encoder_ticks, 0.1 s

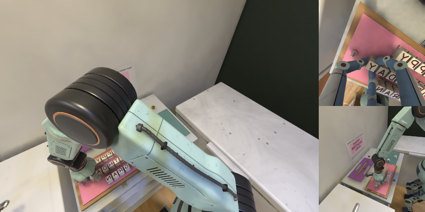R joints -39 38 105 -7 32 134, 367 320 863, 0 2 -100, 2 -100 -2, 25, tips 0 -19 146, 18 10 146, -18 11 146. Torso joints 292. Base. Camera 37 165 1544, 56 -39 -73, -57 -82 0
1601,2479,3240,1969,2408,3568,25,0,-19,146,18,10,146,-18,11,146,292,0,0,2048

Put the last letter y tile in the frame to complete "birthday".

1602,2480,3239,1969,2407,3568,30,0,-22,146,21,12,146,-21,13,146,292,0,0,2048
